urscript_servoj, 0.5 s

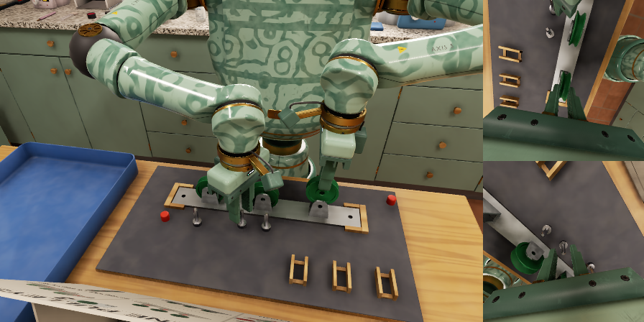R joints 87 17 -95 92 111 -99 45, 464 -38 53, 0 0 -100, 87 -49 0, 26. L joints 100 35 -102 116 115 -91 18, 410 110 106, -1 -6 -100, -100 0 1, 15. Torso joints 331. Base. Camera 894 58 522, -76 -16 -62, -19 98 -2
servoj([1.5194, 0.3031, -1.6566, 1.6073, 1.9296, -1.7313, 0.7911]) # right
rq_move(195) # right
servoj([1.7495, 0.6057, -1.7880, 2.0181, 2.0157, -1.5850, 0.3074]) # left
rq_move(219) # left
set_torso([0.331])
set_base([0.000, 0.000, 0.0000])

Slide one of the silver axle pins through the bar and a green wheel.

servoj([1.5032, 0.3018, -1.6595, 1.6014, 1.9062, -1.7179, 0.7832]) # right
servoj([1.6743, 0.5972, -1.8078, 1.9976, 1.9177, -1.5439, 0.2951]) # left
rq_move(255) # left
set_base([0.000, 0.000, -0.0001])
